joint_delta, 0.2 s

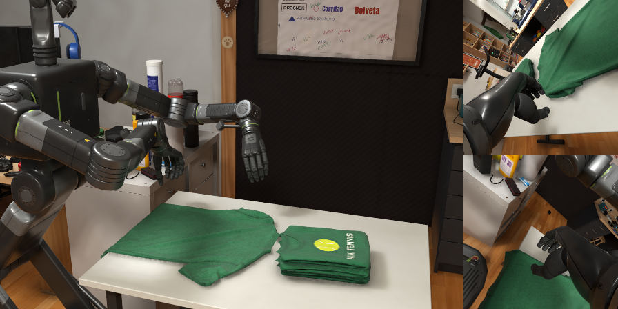R joints 70 4 -91 105 61 -57 13, 273 181 912, 1 0 -100, 1 100 0, 41, tips 15 19 124, 21 75 126, 4 75 126, -12 76 122, -28 78 109. L joints 48 45 -38 78 89 -70 -67, 551 268 922, 23 -4 -97, -24 97 -9, 30, tips 15 -24 124, 21 -69 125, 4 -69 125, -13 -70 122, -28 -71 109. Torso joints 336. Base. Camera 985 -1254 1531, -30 90 -32, 95 32 0

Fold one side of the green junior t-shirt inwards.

R500500500500500500500501t500500500i500500500m500500500r500500500l500499500 L490483509468535505474507t500504500i500497500m500498500r500498500l500496500 B500500500
